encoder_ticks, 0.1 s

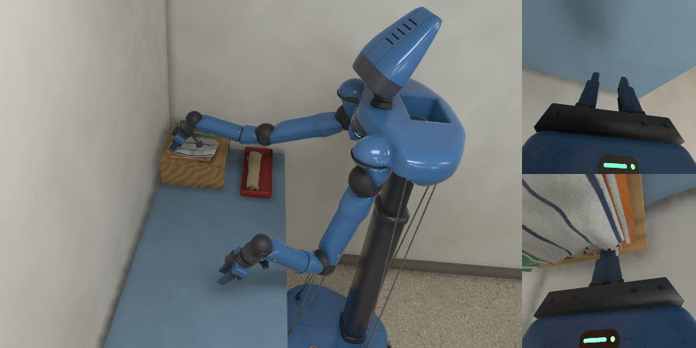R joints 9 60 39 -10 -68 5, 828 -374 1020, 47 -24 -85, 26 96 -13, 2. L joints 27 10 120 21 -102 -15, 525 352 985, 53 -12 -84, 0 99 -14, 35. Torso joints 684. Base. Camera 468 1460 2245, -3 -81 -59, -100 -3 9
2153,2728,2493,1934,1269,2106,2,2350,2158,3416,2281,885,1876,35,684,0,0,2048

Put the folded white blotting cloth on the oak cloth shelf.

2139,2728,2490,1903,1266,2103,2,2350,2158,3416,2282,885,1876,35,684,0,0,2048
